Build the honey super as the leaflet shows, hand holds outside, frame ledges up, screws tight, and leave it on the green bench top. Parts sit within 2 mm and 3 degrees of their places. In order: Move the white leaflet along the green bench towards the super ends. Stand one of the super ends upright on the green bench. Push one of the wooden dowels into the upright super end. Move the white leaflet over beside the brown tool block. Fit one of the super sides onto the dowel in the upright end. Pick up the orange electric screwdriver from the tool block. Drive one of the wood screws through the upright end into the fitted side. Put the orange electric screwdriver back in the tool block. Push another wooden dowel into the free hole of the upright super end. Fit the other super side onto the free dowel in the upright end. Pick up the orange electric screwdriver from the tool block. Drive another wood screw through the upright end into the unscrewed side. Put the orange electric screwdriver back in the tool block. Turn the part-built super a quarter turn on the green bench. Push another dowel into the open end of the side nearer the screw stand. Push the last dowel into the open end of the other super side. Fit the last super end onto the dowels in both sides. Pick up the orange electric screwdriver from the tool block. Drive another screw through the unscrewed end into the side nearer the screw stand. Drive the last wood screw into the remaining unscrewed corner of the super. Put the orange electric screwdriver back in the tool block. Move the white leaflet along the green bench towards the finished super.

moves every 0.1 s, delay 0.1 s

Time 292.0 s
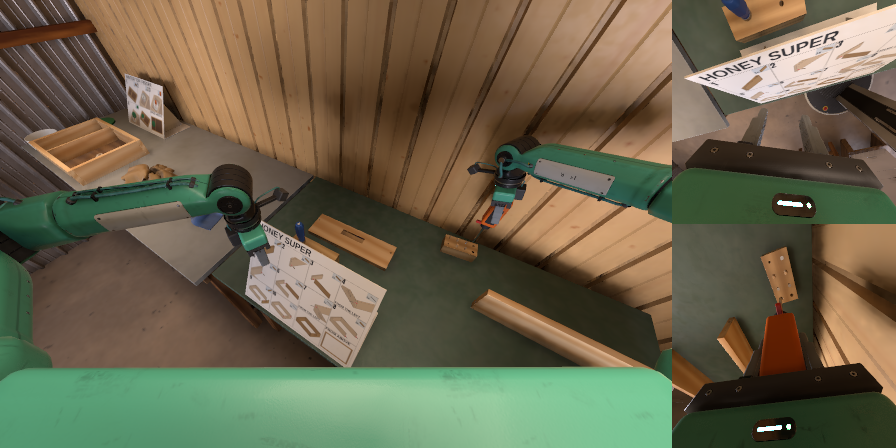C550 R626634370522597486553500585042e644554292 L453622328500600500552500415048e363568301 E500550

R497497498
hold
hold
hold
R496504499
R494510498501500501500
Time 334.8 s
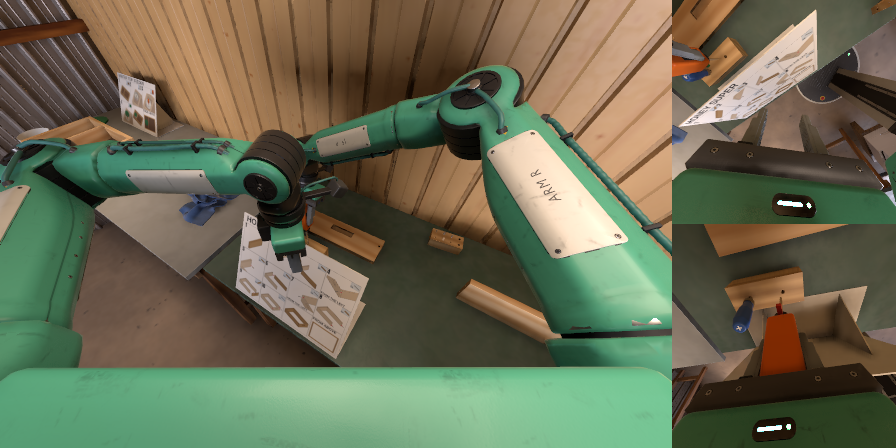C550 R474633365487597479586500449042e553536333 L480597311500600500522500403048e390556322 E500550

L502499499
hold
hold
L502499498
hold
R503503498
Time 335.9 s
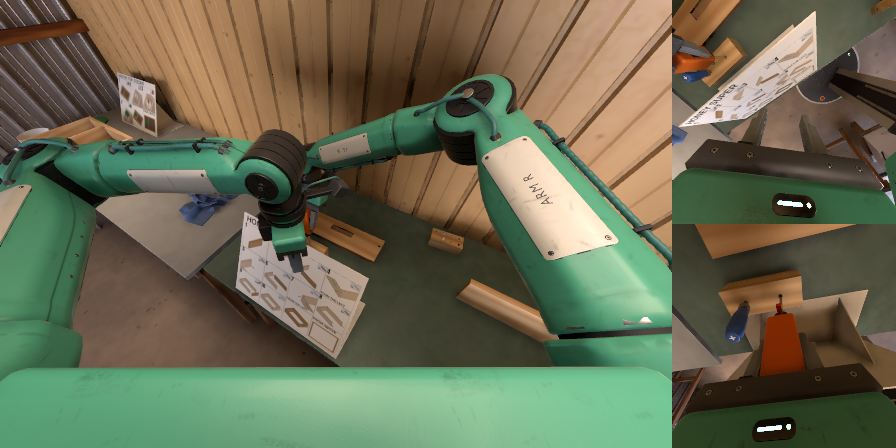C550 R476639365487597477586500449042e553541333 L481597311500600500522500403048e390556323 E500550

R501508499
R501503499
R501499499
hold
hold
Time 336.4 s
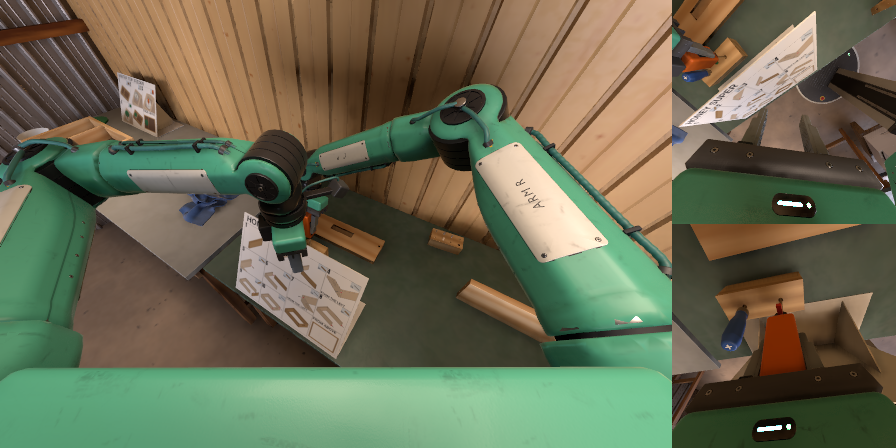C550 R476643365487597478586500449042e552542334 L481597311500600500522500403048e390556323 E500550

hold
R501508499
R501519499
R501524498e496524502
R501521499e501527502
R502515499e502521501
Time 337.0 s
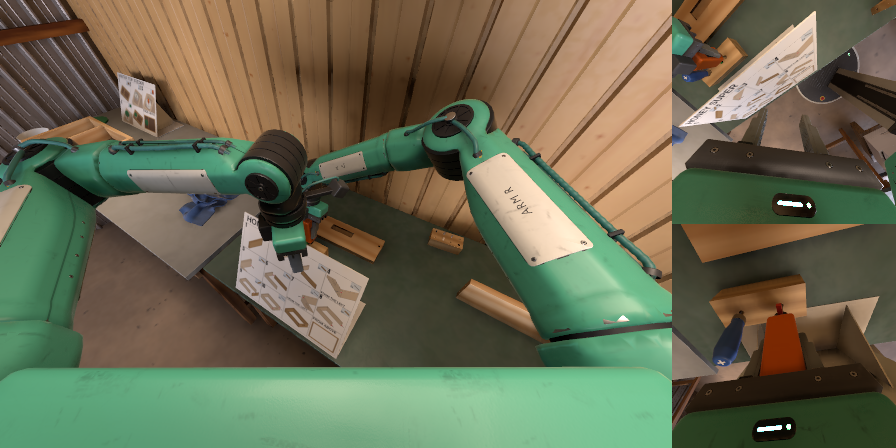C550 R476651365488597478586500450042e551548334 L481597311500600500522500403048e390556323 E500550

R502509499e499515501
R501503498
hold
hold
hold
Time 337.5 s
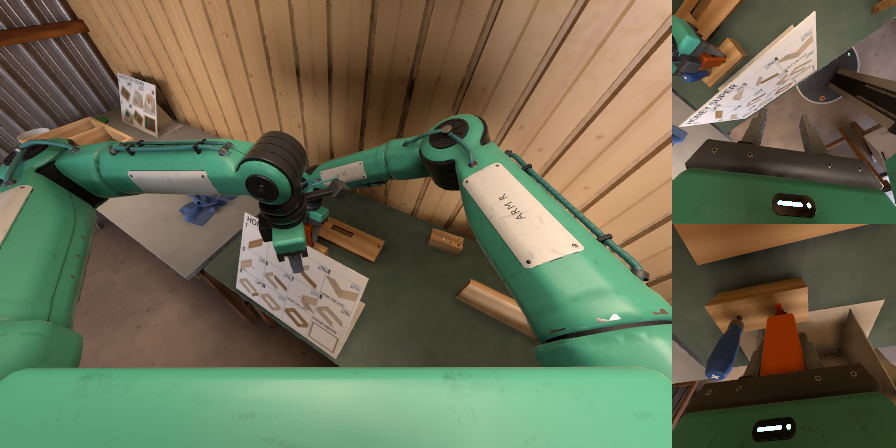C550 R476655365487597479586500449042e552553335 L481597311500600500522500403048e390556323 E500550

hold
R501500498500500500526
hold
R501500499
hold
hold
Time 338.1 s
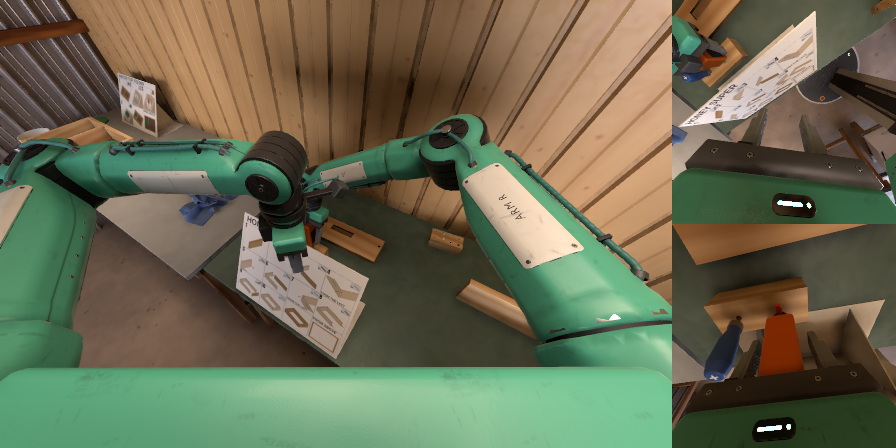C550 R476655365487597478586500449068e552553335 L481597311500600500522500403048e390557323 E500550

hold
R502491500
R503478503
R505468506
R506466506
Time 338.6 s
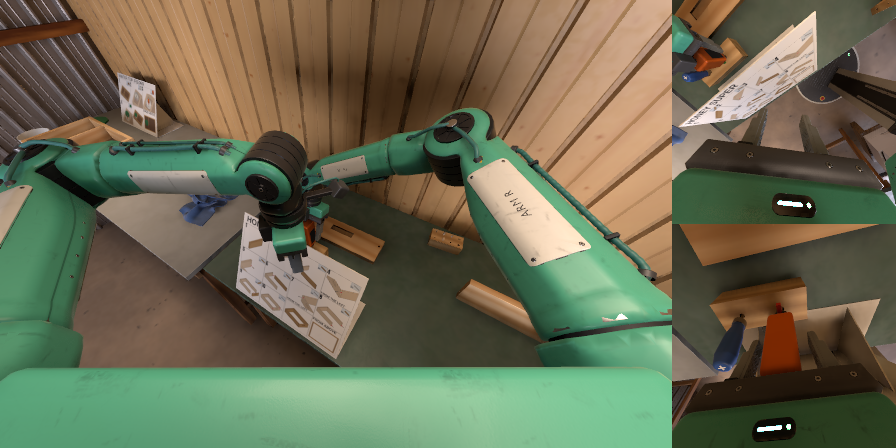C550 R477650366487597479586500449068e553551334 L481597311500600500522500403048e390556323 E500550

R506464507
R506463507
R504459505
R502455501
R502462499
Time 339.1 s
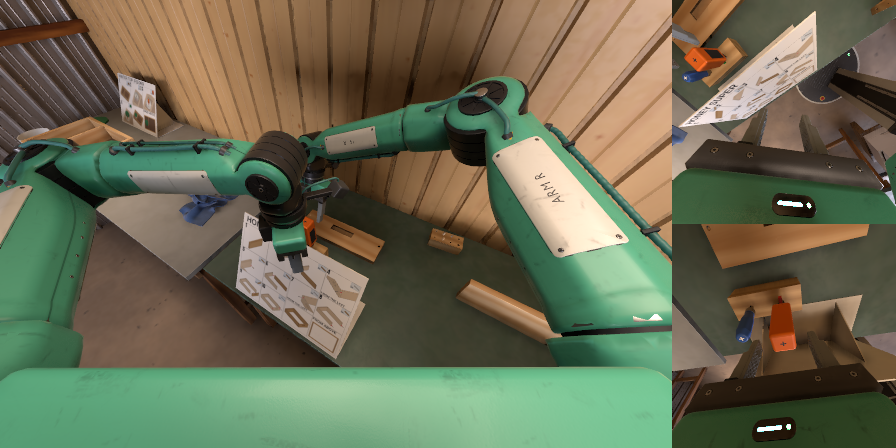C550 R479630369487597479586500449068e557540334 L481597311500600500522500403048e390556323 E500550

R502481499
hold
R500500499
hold
hold
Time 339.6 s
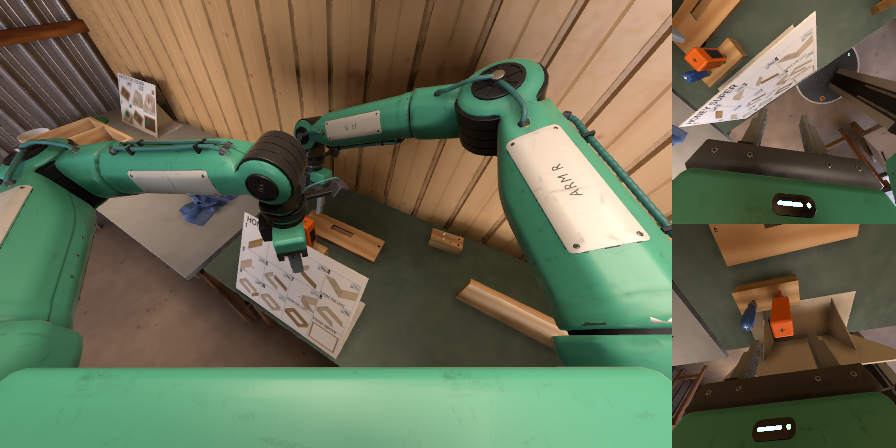C550 R479623370487597478586500449068e558534333 L481597311500600500522500403048e390556323 E500550

hold
B498495495
B494486487
B490476478
B486467469
B482458461
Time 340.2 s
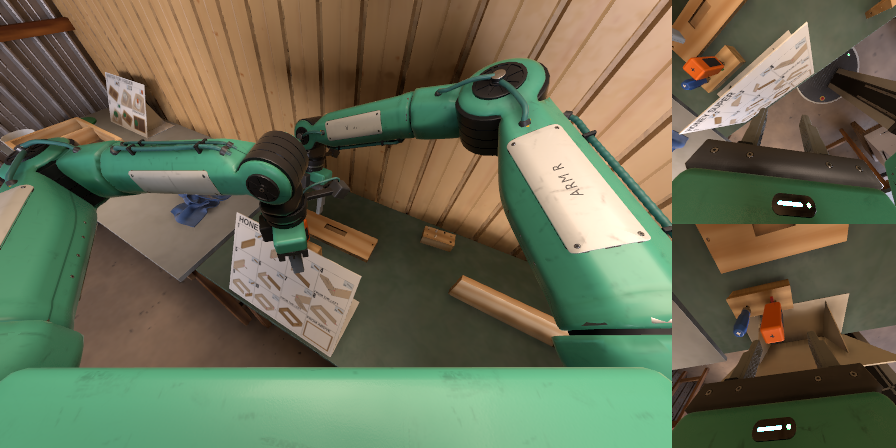C550 R480623369488597478586499449068e561534332 L482597310501600500522500403048e393556322 E500550

B478451454
B475446448
B473442444
B471439441
B471438440
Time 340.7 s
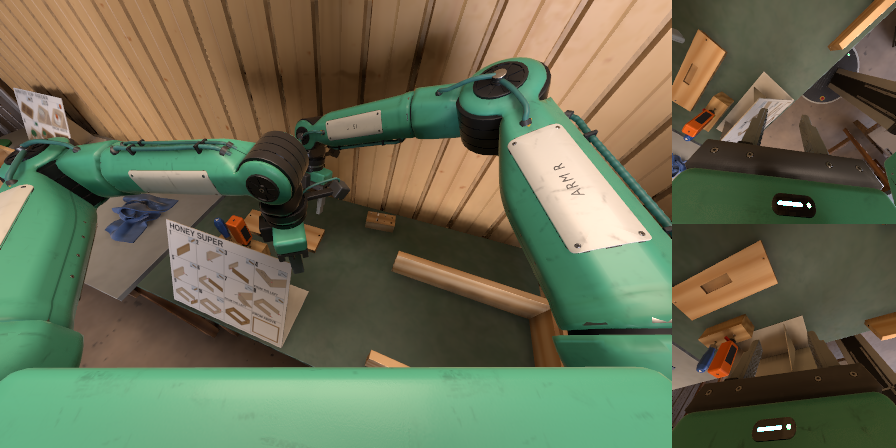C550 R479623369487597478586500449068e559534332 L481597310500600500522500403048e391556322 E500550

B471438440
B472439442
B473442444
B477449450
B479454456
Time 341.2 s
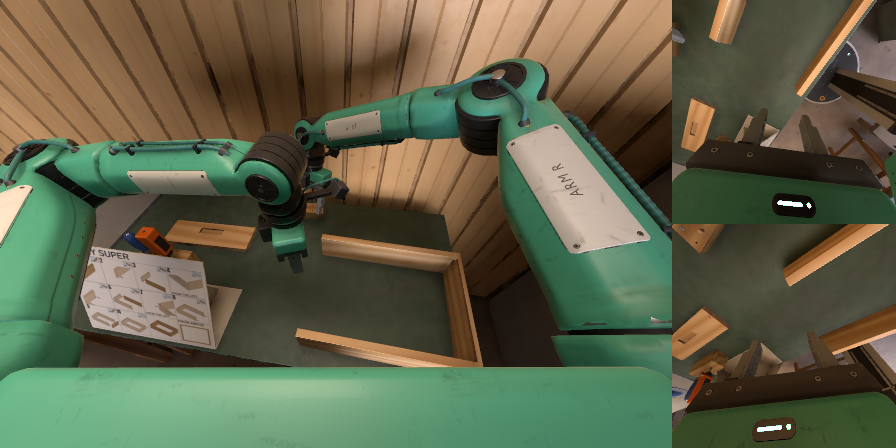C550 R478623370487597478586500449068e557534333 L480597311500600500522500403048e389556322 E500550

B483462464
B487470471
B492480481
B496490491
hold
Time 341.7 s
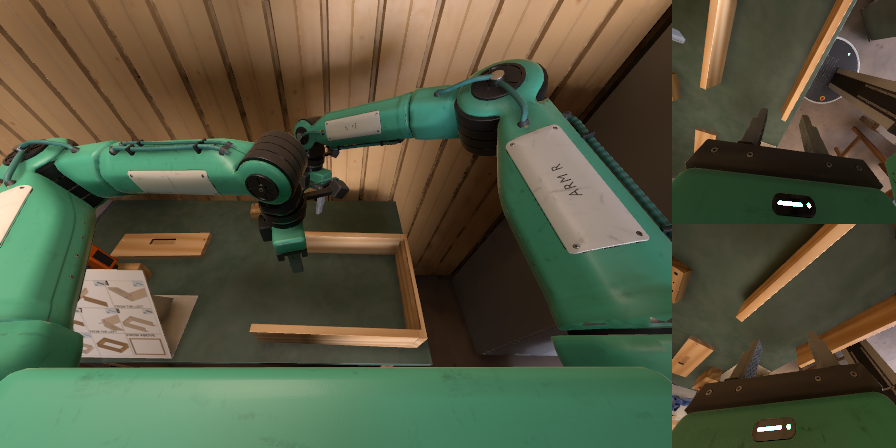C550 R478623370487597479586501449068e556535334 L480597311499600500522500403048e388557323 E500550

hold
hold
hold
hold
hold
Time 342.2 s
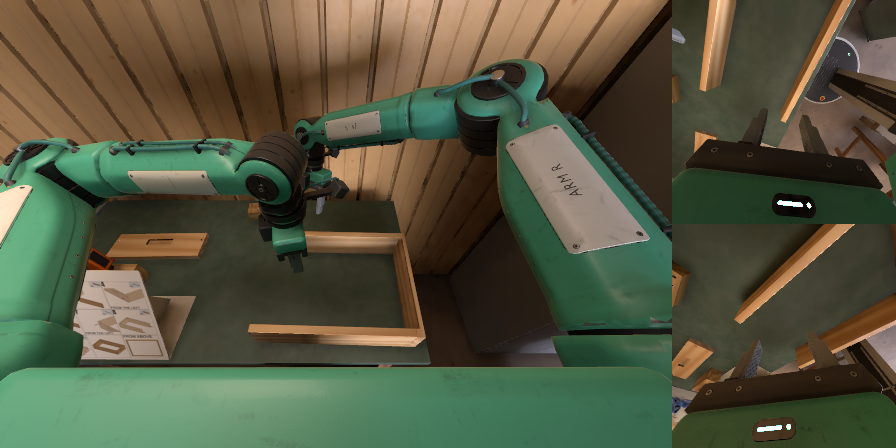C550 R479623370488597478586500449068e559535333 L481597311500600500522500403048e391556323 E500550

hold
hold
R513502492502493501500
R526504484504485502500
R533504481504481503500
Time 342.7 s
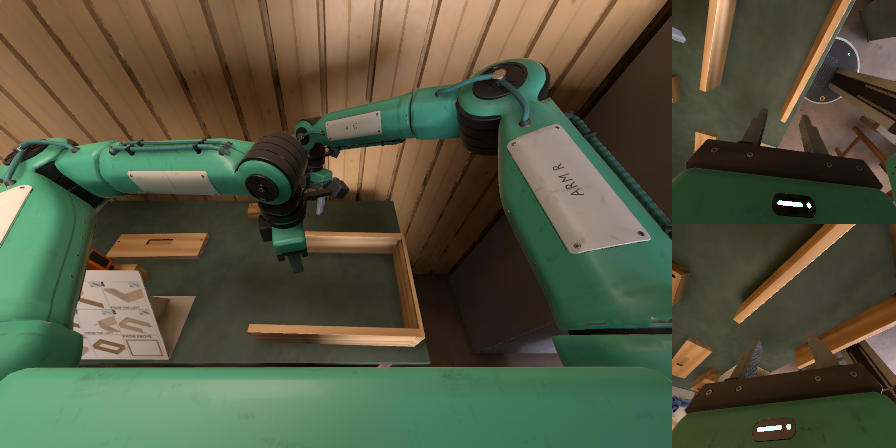C550 R481624369488597479588501453068e561534333 L481597311500600500522500403048e391556323 E500550

R532504481504481503496
R530505480504482503500
R529505479504482502500
R528504479504482502500
R528504478504481502497
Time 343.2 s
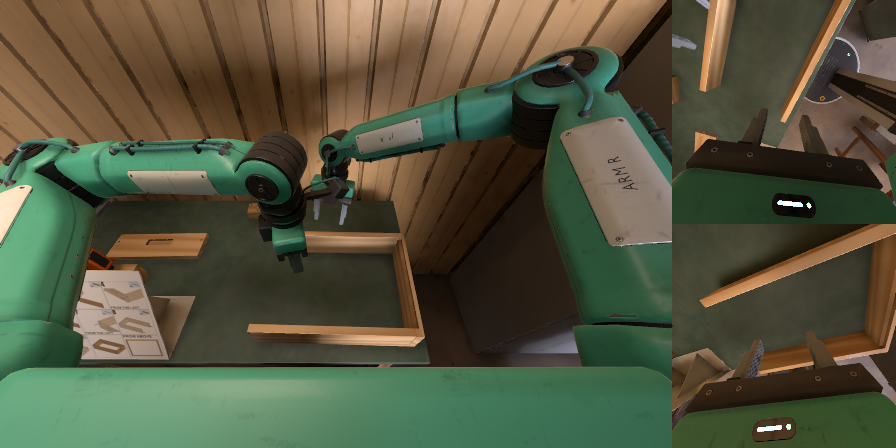C550 R496627359489598483599508485064e577531331 L481597311500600500522500403048e390557323 E500550

R528505477503482501500
R527505476503482501500
R526505476503482501500
R525505475504481502496e522496492
R524505474504481501500
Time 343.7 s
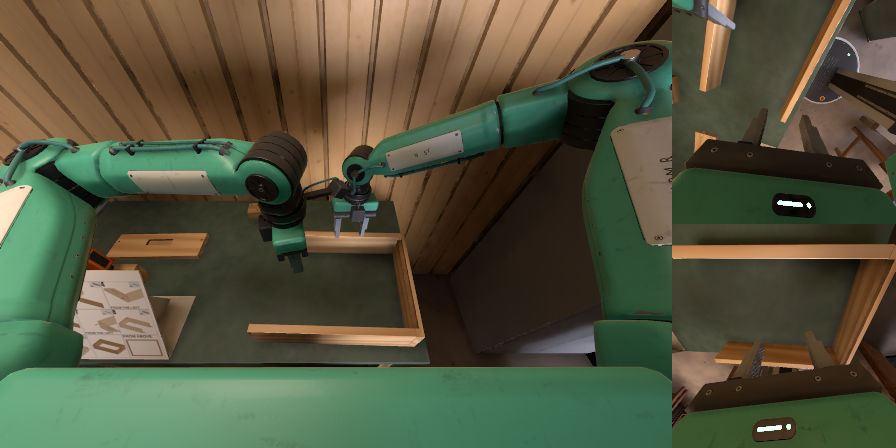C550 R511630347492599486598511519061e591529327 L481597311500600500522500403048e390557323 E500550

R523505472503482501500
R521506471503482501500
R520506471503481501497
R518506470503481500500
R516507469503481500500e521512494
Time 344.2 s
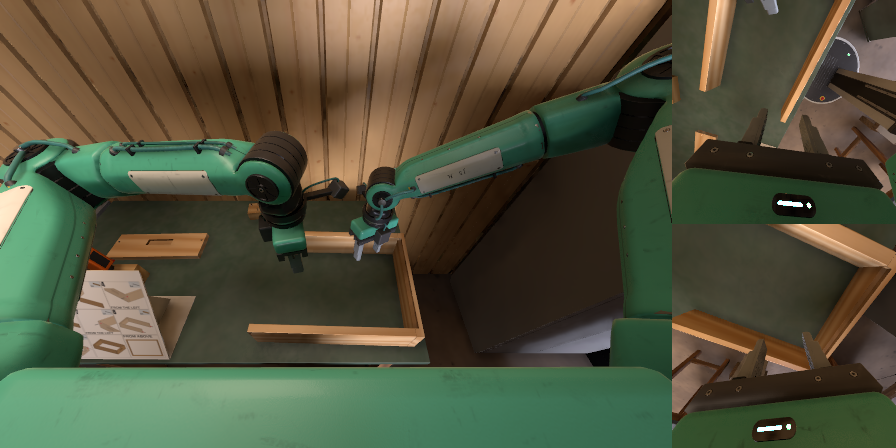C550 R523633332494599490583511555054e603526322 L481597311500600500522500403048e390557323 E500550

R513507468503482500500e520516495
R511508468502482500496e513512497 L502501501
R508509468502482500500e510516499 L508512515500502500500
R504511466502481500500e506520502 L515524530500503500500
R499512467503481500500 L520529538500504500500
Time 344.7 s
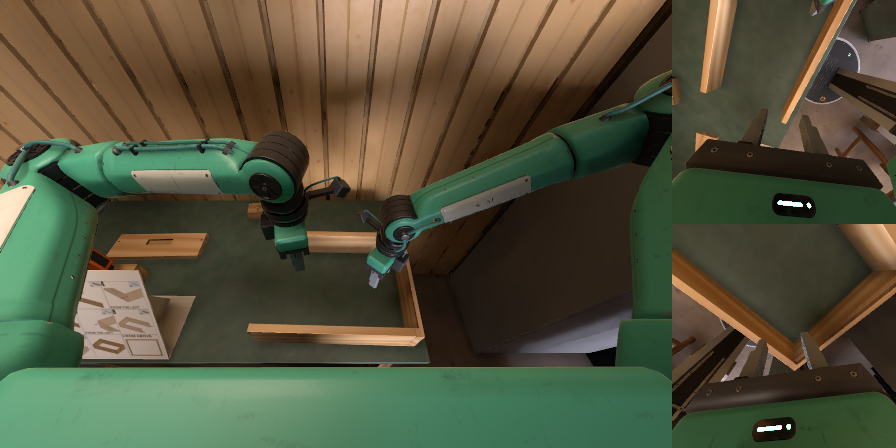C550 R529637317496600493562508578050e610532321 L482599314500600500521500402048e391558324 E500550

R494512469503481500500 L521529540500504500500
R489513470502482499500 L520528540501504500500
R485513472502482499500 L519528540501504500500
R480514475502481499500 L520528540501504500500
R477515478502481499500e457514517 L521529540501504499500
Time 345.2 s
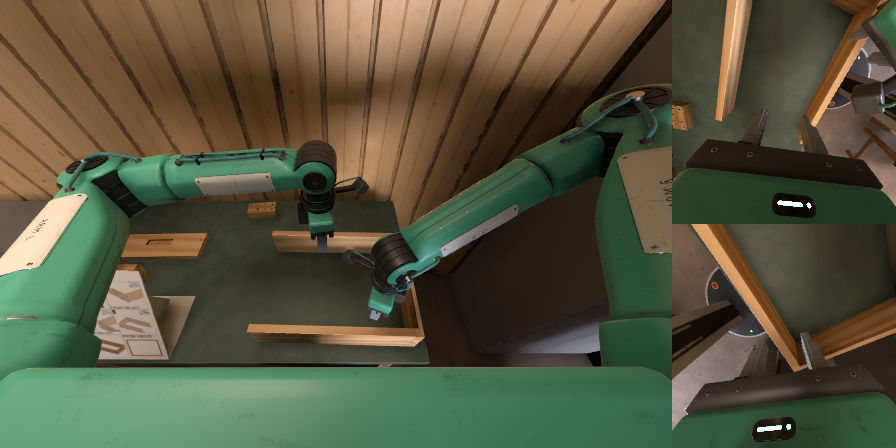C550 R525644301498600497532504595050e601540326 L493614335500600499514499401048e400566327 E500550

R474516481502482499500e454513516 L520528540501504499500
R475518484502483500500e457516512 L520528539501504500500
R483526490501488500500 L520530539501504500500
R493531496501495500500 L520531537501504500500
R499523498 L520535537501504500500
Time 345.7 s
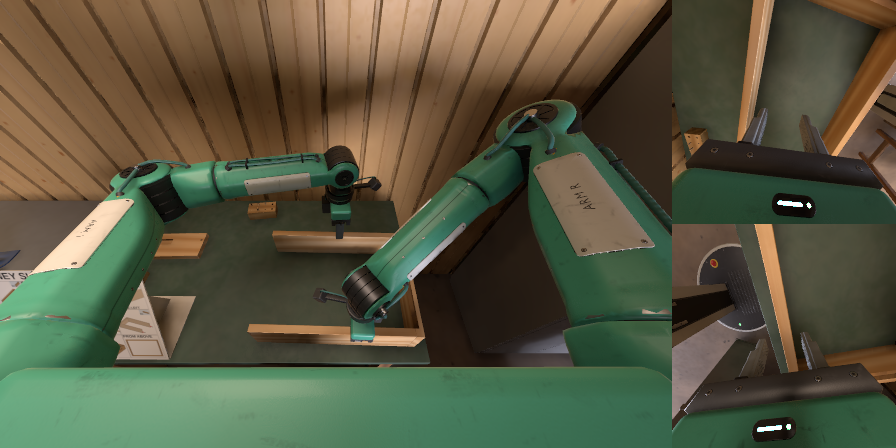C550 R514654292500600500502500600050e580549334 L504630356500600499507499400048e415573330 E500550

L519535535501504500500
L516538530501504499500e532515501
L513540524501503499500e529516499
R499499499 L507540514501502499500e522519497
L503537505
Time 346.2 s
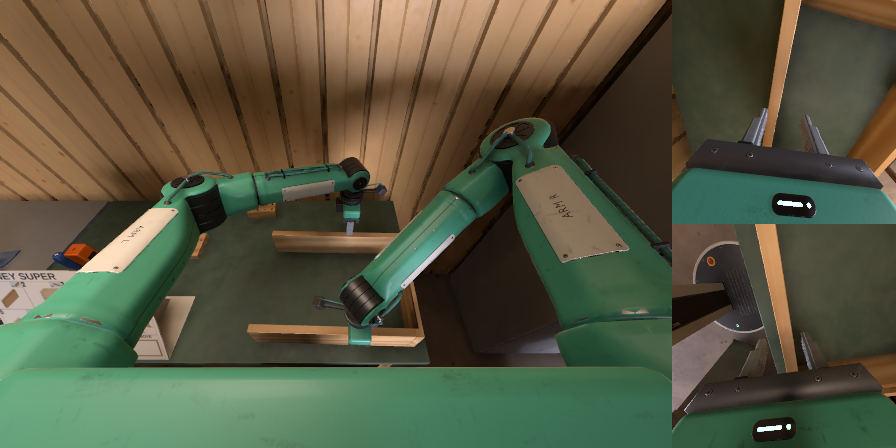C550 R513660292500600500501500600050e578554334 L512650373500600499500499400048e430581331 E500550

L499522500501500500500
hold
hold
L500499499
hold
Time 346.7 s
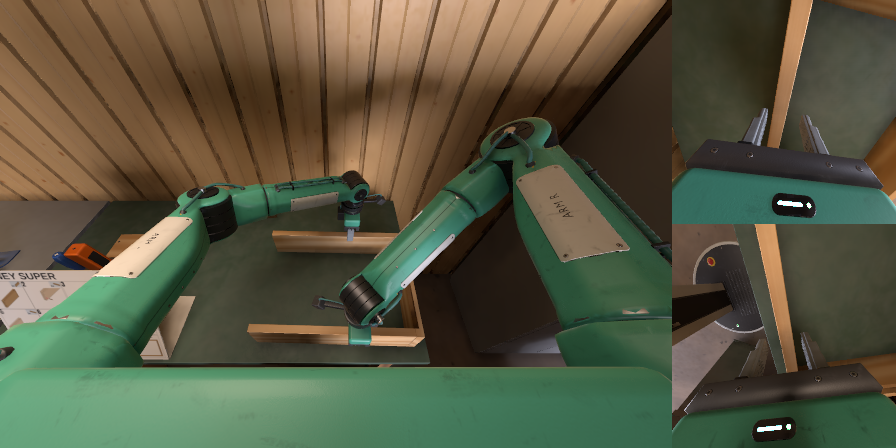C550 R513660292500600500501500600050e578554334 L513660375500600500499500400048e433586330 E500550

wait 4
R499500499 L499498499
hold
R499500499
hold
hold
R498513500 L500513502500501500500
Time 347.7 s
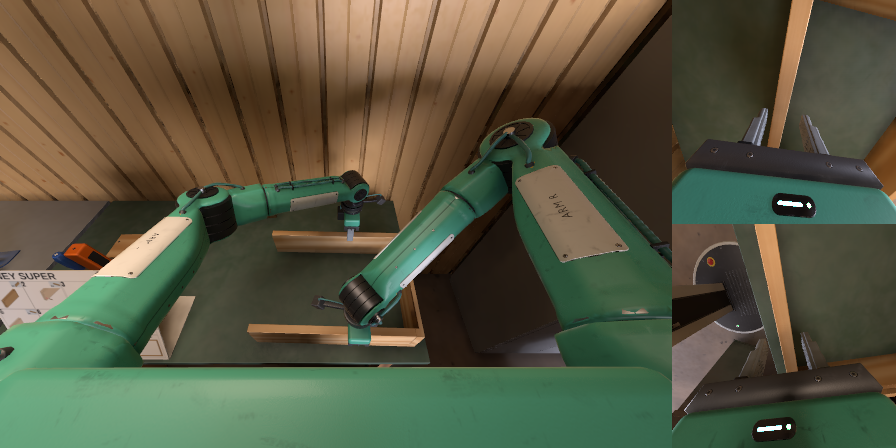C550 R513660292500600500501500600050e578554334 L513660375500600500500500400048e433586330 E500550

R496526501e506533498 L500527505500502500500
R497532501e511544495 L500534504
R500532501e515547491 L500534501
R500532499e510538492 L500533498
R500529498500501500500e508532492 L499530498
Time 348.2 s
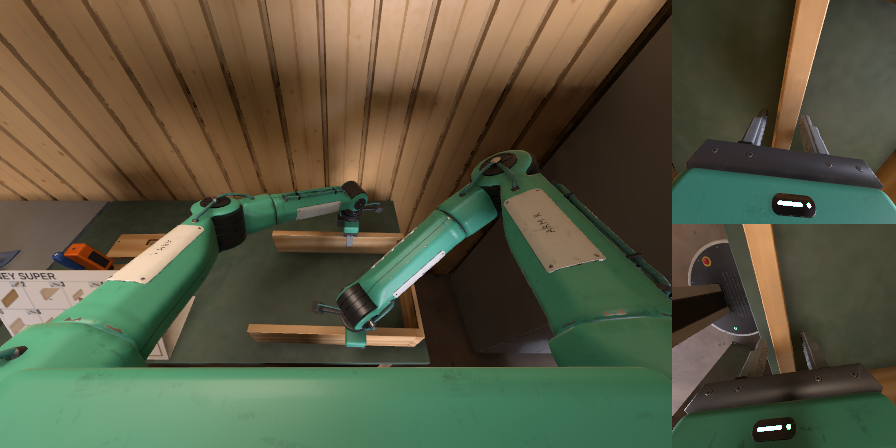C550 R512672293500600500501500600050e581571332 L513673377500600499498499400048e438592327 E500550

R500519499e506520494 L499519499
Re504508497
hold
R499499498500500500460 L499499498500500500460
R499499499500500500460 L499499499500500500460
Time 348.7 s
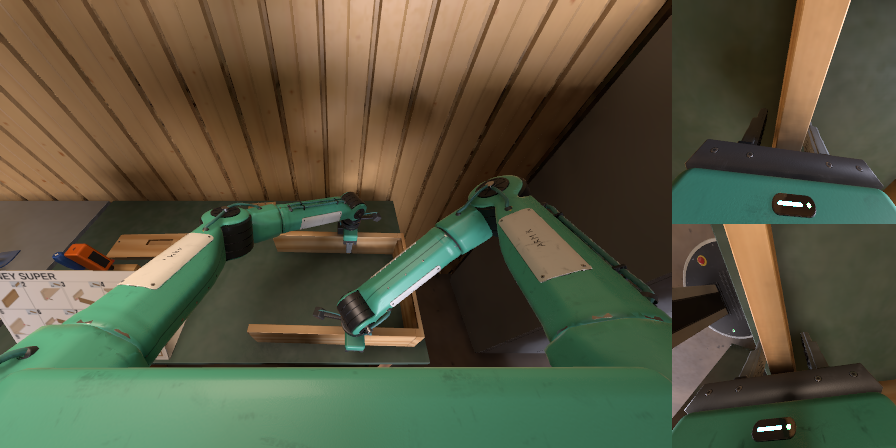C550 R512681293500600500502500600050e583580330 L513682377500600500498500400048e440597326 E500550

R500499499500500500461 L500499499500500500461
R500499499
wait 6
R500495499 L499494500
R501491500501499500500 L499490500
R503489502501497500500 L497488503501498500500
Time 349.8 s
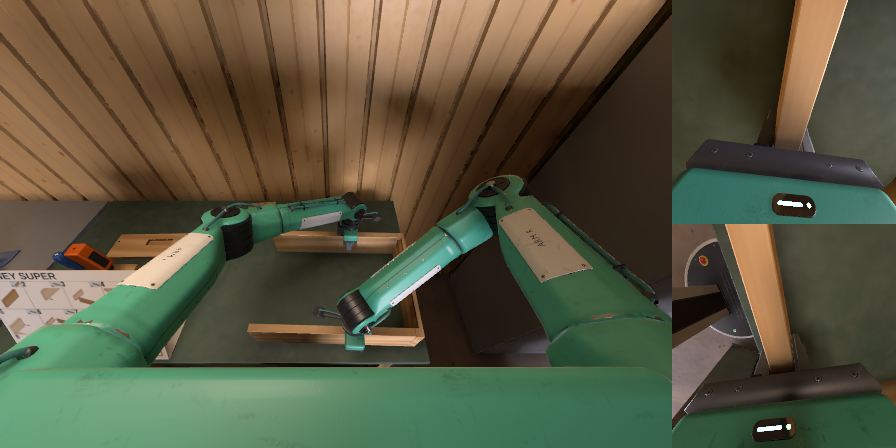C550 R512680293500600499501501600022e584579330 L513681376500600499498499400022e440596326 E500550

R507490504501495500500 L493489505501495499500
R512493509501492500500e516490498 L489492508501492499500
R516496513501489500500e526497493 L486495511501490499500
R520497517501487500500e535501489 L483497513501488500500
R522494519501486500500e535498488 L482495513501486500500
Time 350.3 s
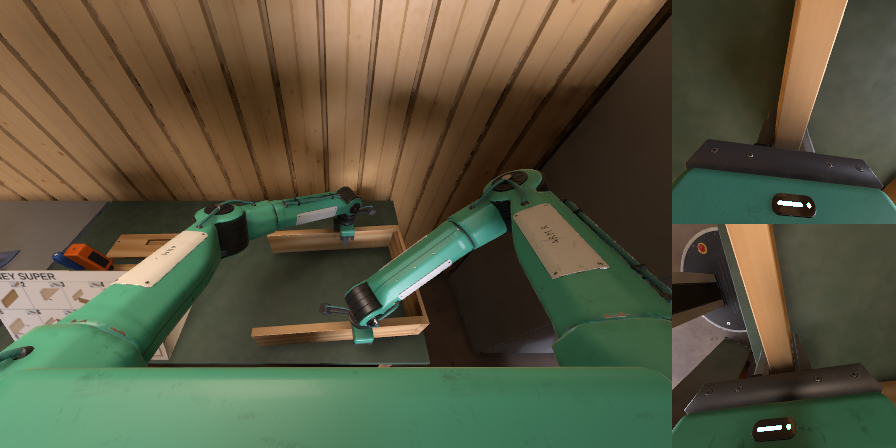C550 R517678297500600499490501599022e591576328 L509679380500600500510500400022e438595326 E500550

R523494521501486500500e533497487 L481494513501486500500
R522495522502486500500e527493489 L480494512501486500500
R521497523502486500500e523490491 L480496511501486500500
R521496524501486500500e522494489 L480496510501486500500
R522496525501486500500 L481497509501486500500
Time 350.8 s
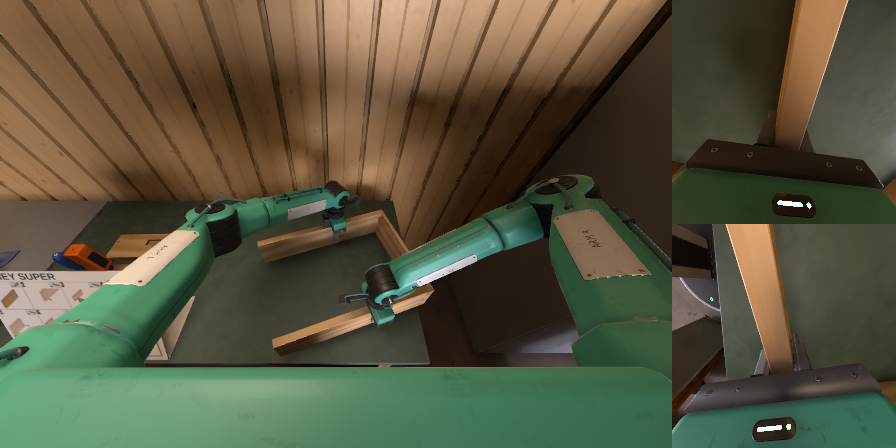C550 R530678310500600499461501592022e609573321 L498678387500600499539499408022e432595326 E500550

R521497525502486500500 L482497507501486500500
R521496528502486500500e517495490 L481496507502486500500
R519496528502486500500e517499489 L481496506502486500500
R519496529501486500500e512494493 L482496505502486500500
R518496529501486500500e505490498 L483496505502486500500
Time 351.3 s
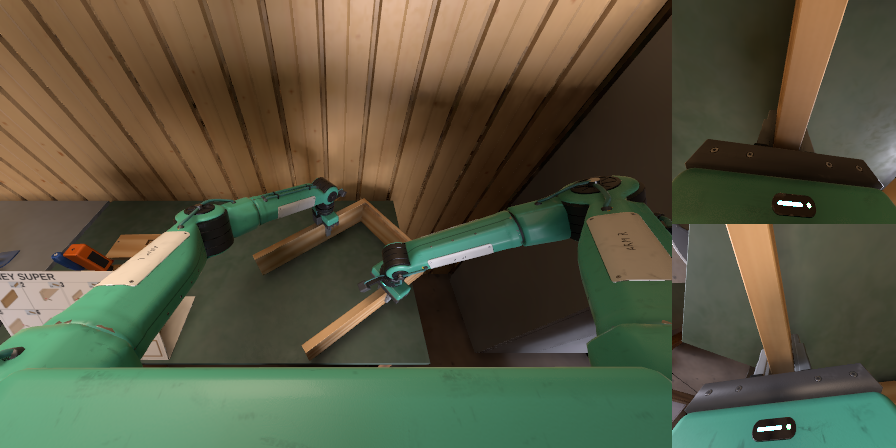C550 R539678324500600499439501579022e616571317 L490679390500600499560499420022e428595325 E500550

R518496530501486500500e504489499 L484497504502486500500
R517496531502486500500e502490500 L484496503502486501500
R517496532502486500500e500492501 L485496502502486501500
R516496533501486500500e498495502 L485496502502486501500
R515496534501486500500e496497503 L485497501501486501500
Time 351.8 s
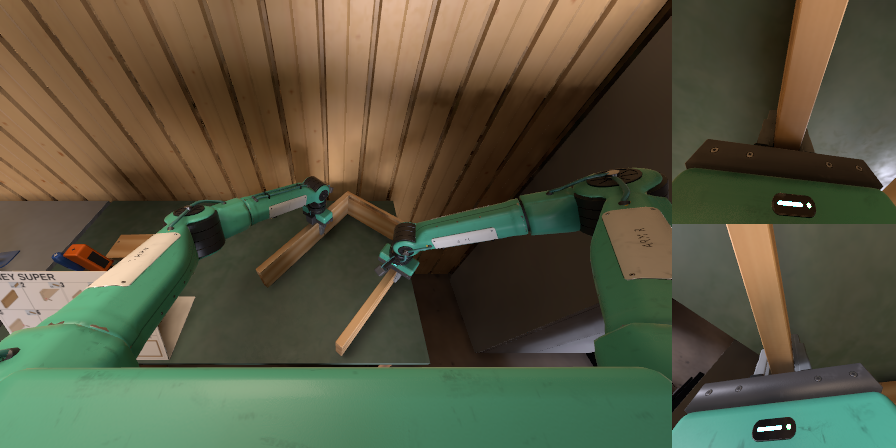C550 R548678341500600499420501560022e618566317 L483678392501600499579499439022e423595324 E500550

R514496534501486500500e496497503 L486497500501486501500
R513496534502486500500e494499504 L487497499502486501500
R513495536502486500500e492502505 L488496498502485501500
R512495536502486500500e490504506 L489497498501486501500
R511496536501486500500e489506506 L490497498501486501500
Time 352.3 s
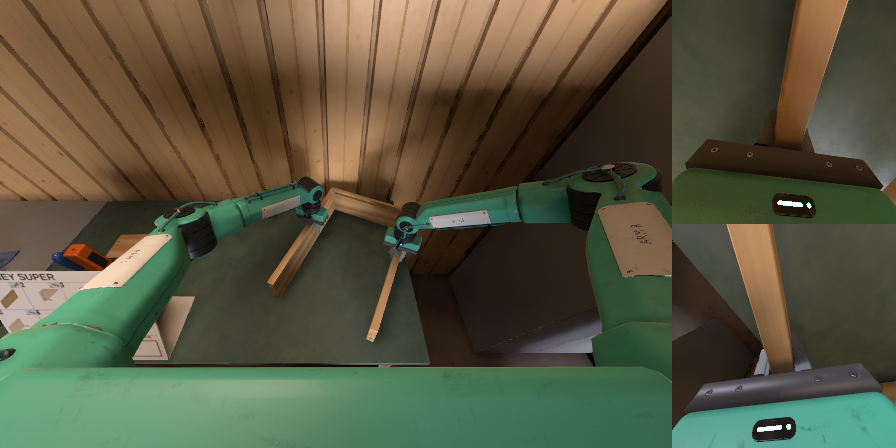C550 R555678360500600499407501536022e615565319 L479678391501600499593499463022e418596323 E500550

R510496537502486501500e488508507 L491497497501486502500
R509495538502485500500e485510507 L492497497501485502500e498499500
R507495535502487500500e484510507 L492497497501486501500e499499501
R506495531502488500500e484510507 L493497497501488502500e501499500
R506495524502491500500e486509505 L494498496500491502500e502501500
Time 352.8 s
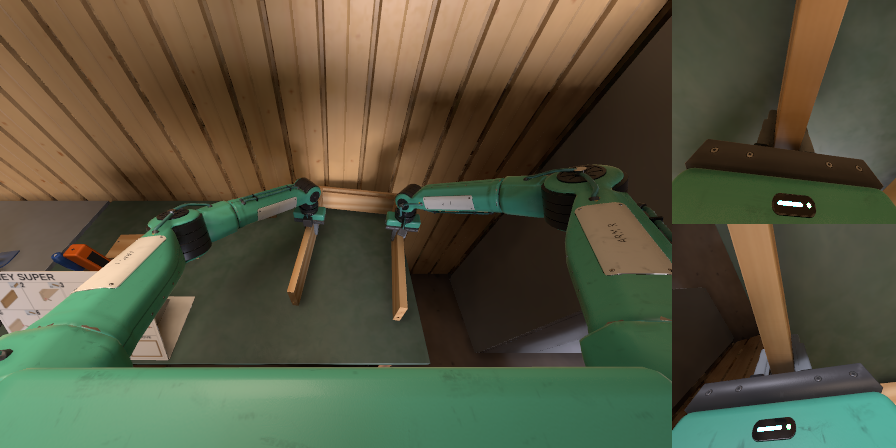C550 R558678380500600498401501511022e608569322 L477678390501600500599499489022e416596322 E500550

R505495517502493500500e489507504 L494498497500493501500e502501501
R504499509e492507503 L494501498e504502501
R504503503e495508501 L494505498e507504501
R504504500e496508500 L494506498e508505501
R504503500e496507500 L494505498e507504501
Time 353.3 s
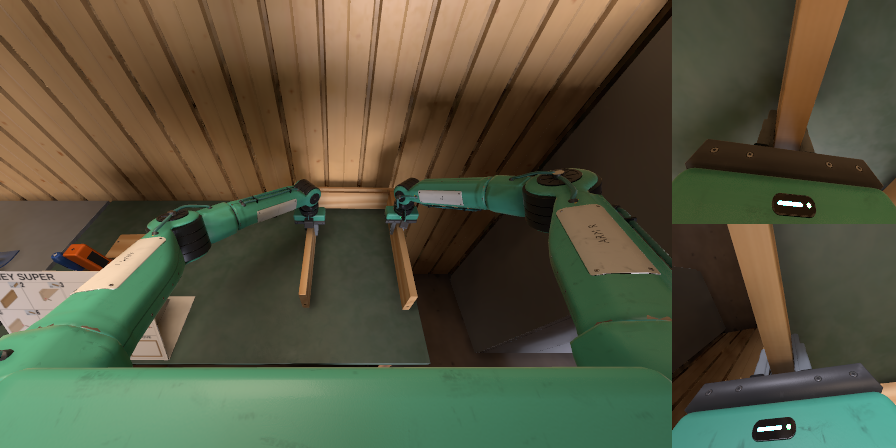C550 R559680388500600499400500500022e603573324 L477680389501600500600499499022e416598322 E500550

Re497505500 L494502498e506501501
L494500498
L494499499500500502500
hold
hold
R504500500501500501526 L494501498500500502526
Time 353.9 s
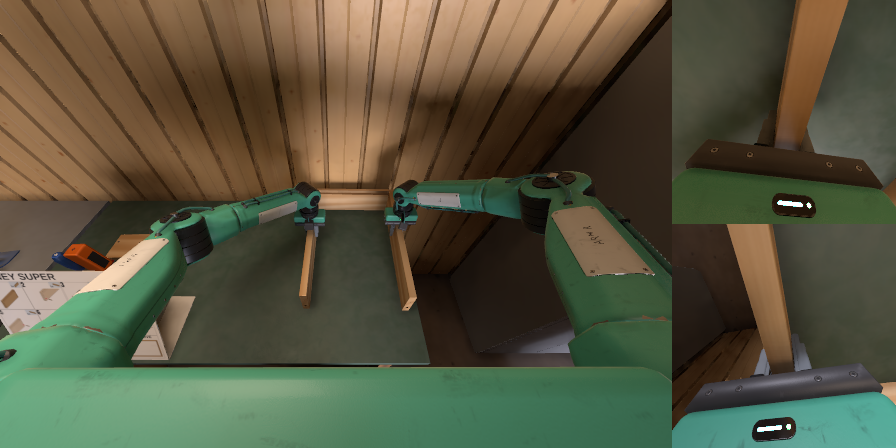C550 R559681388501600499400501500022e602573324 L477682389502600500600498499022e416598322 E500550

hold
hold
hold
hold
hold
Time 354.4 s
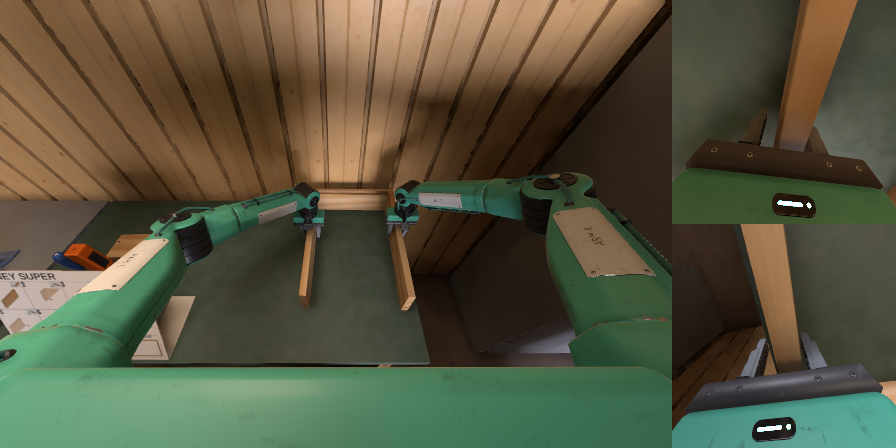C550 R560682389500600500400500500048e603574324 L476682389500600500600500499048e416598322 E500550

R499491498 L500491499
R499478498 L500478499
R500468499 L499468499
R500465499 L499466499
R500465499 L500466499
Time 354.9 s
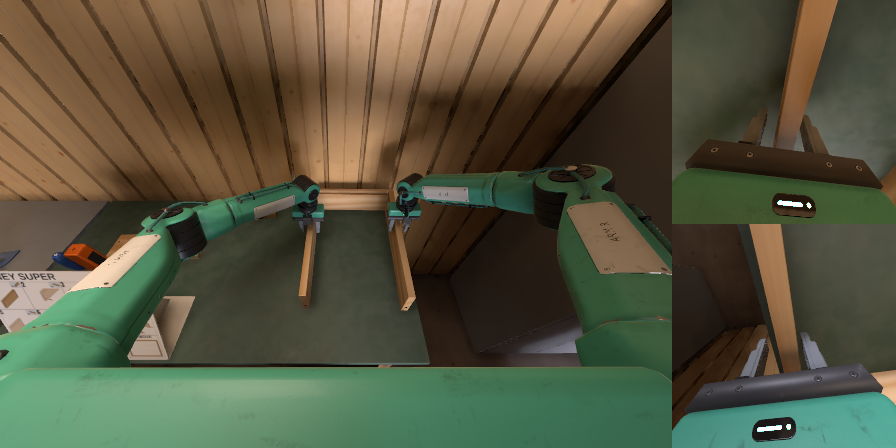C550 R560671389500600500400500500048e607567324 L476672390500600500600500499048e413594323 E500550

R499463499e504479500 L500464499e494482506
R499461499e505478499 L499460499
R499456499e506477498 L499456499
R499464498e504481499 L499464499
R500481498e500492500 L500482498
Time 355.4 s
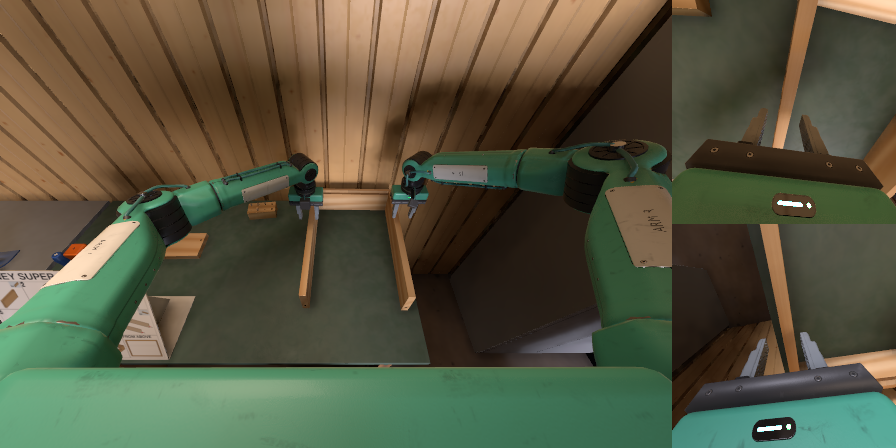C550 R560651389500600500400500500048e611554322 L476652390500600500600500499048e408584326 E500550

L500495499
hold
hold
hold
hold
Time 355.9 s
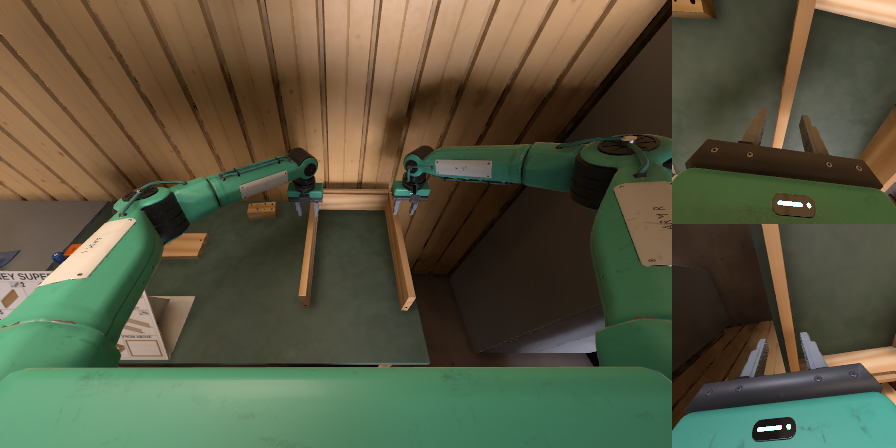C550 R560650389500600500400500500048e612554322 L476651389500600500600500499048e408584326 E500550

R499498498
R499498498
hold
hold
B499502497
B497508490
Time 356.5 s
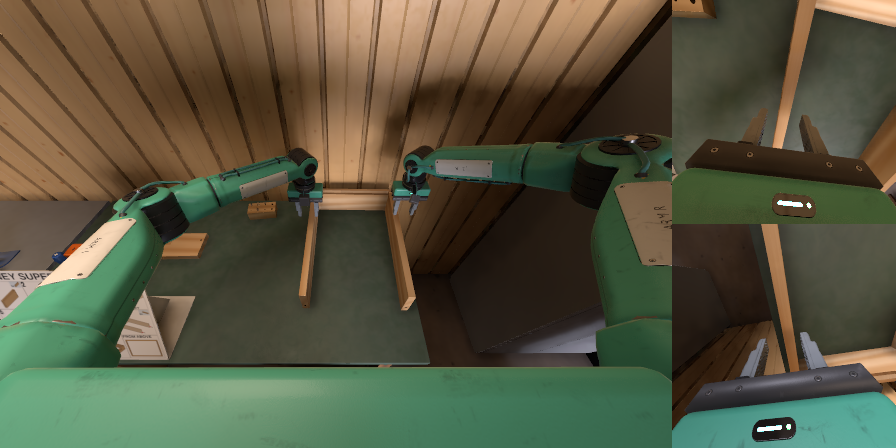C550 R560650389500600500400500500048e612554322 L476651389500600500600500499048e408584326 E500550

B493517480
B490527469
B487536459
B484543449
B482550441
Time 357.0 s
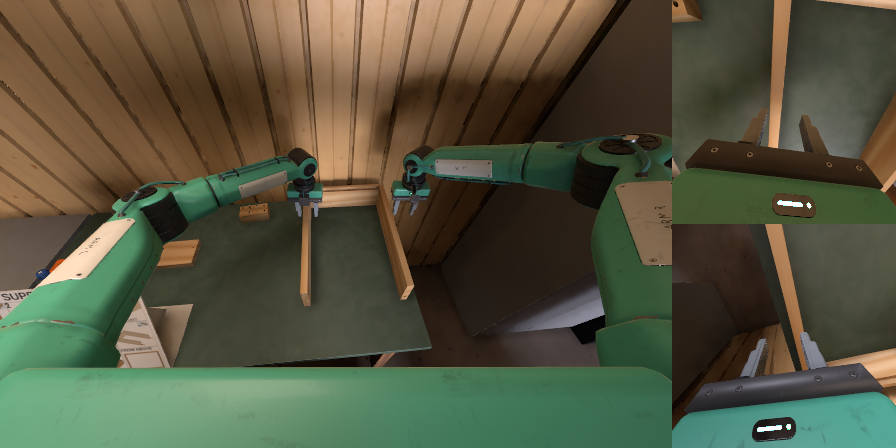C550 R559650388500600500400500500048e611554325 L475651389500600500600500499048e407584325 E500550

B481557434
B480561430
B478564425
B478566423
R500499499 B478568421
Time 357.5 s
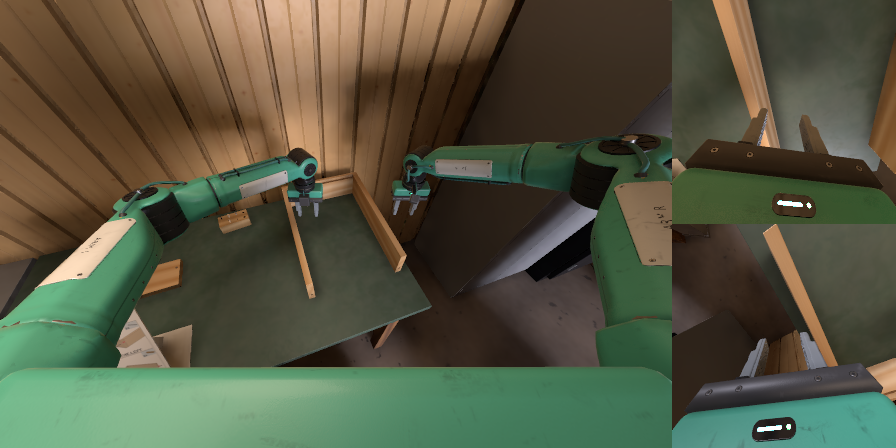C550 R559650389500600500400500500048e611554322 L476651390500600500600500499048e408584326 E500550

B478567422
B478563427
B479561429
L500499499 B481555435
B483549442
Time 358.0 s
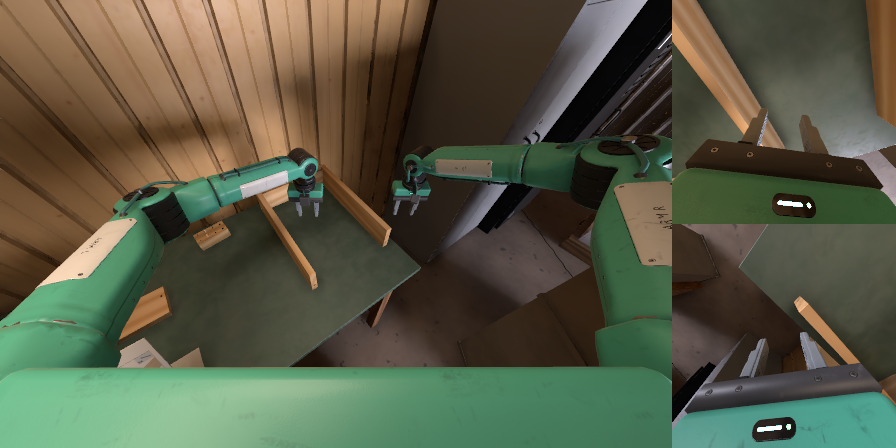C550 R560650389500600500400500500048e612554326 L476651390500600500600500499048e408584325 E500550

B485542451
B488534460
B491525470
B494516481
B497507492
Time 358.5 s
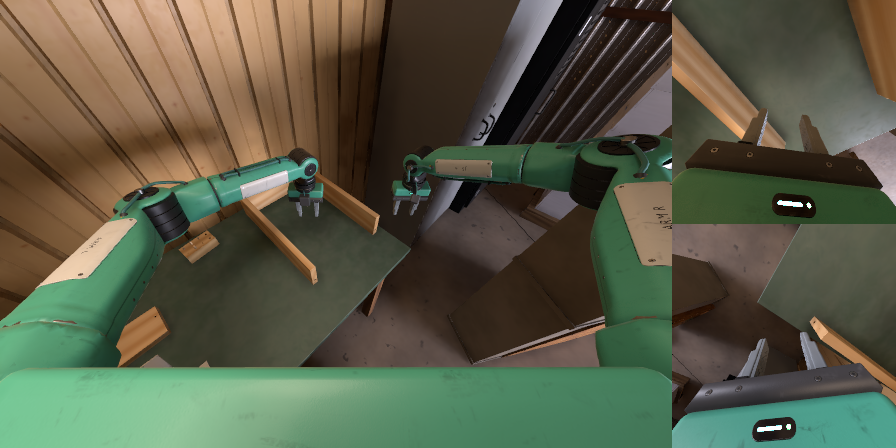C550 R560650389500600500400500500048e612554324 L476651390500600500600500499048e409584326 E500550

hold
hold
hold
hold
hold
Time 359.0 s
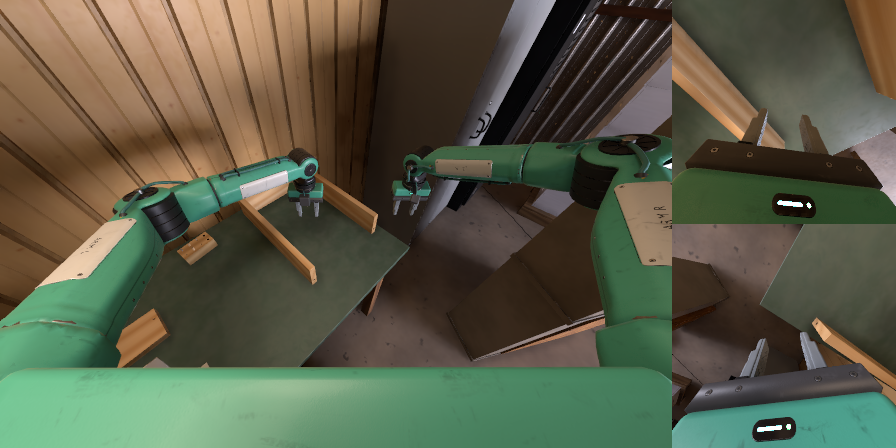C550 R560650389500600500400500500048e611554322 L476651389500600500600500499048e408584326 E500550

hold
hold
hold
L477500495498506504495
L455502490496513508493
L443502489495516509500
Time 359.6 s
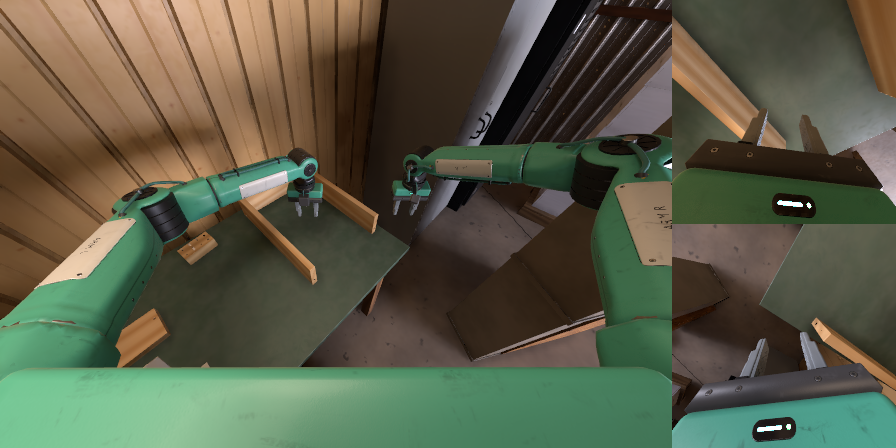C550 R560650389500600500400500500048e611554322 L473651389498600499600502496043e406583325 E500550

L444501489494516509500e477491493
L445499489493515509500e479490493
L445498489493515509493e480491493
L445499489492515508500e480492492
L445499489492515508497
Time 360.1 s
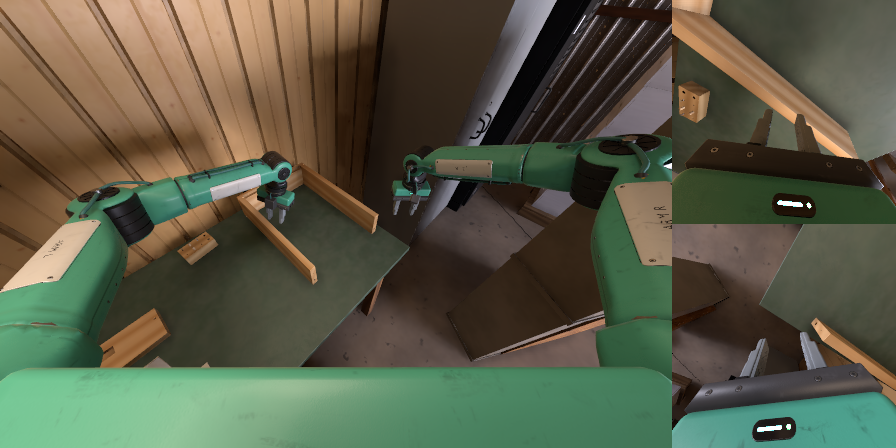C550 R560650389500600500400500500048e612554322 L441652383478597491592517464034e389578319 E500550

L446498489491515508500
L446498489491515508496
L446499489490514508500
L445499489490514508497e487492493
L447500490489514507500e489492494
